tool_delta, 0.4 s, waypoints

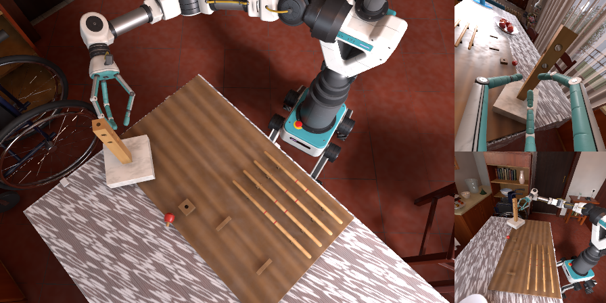R -331 886 437, 22 37 -90, -97 5 -22, 40, tips 0 -26 199, 23 13 199, -23 13 200. Base. Camera 1083, 0 93 37, 100 0 0

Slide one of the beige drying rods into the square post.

R519392545505472492486t500509500i493496500m509494499 B500500500
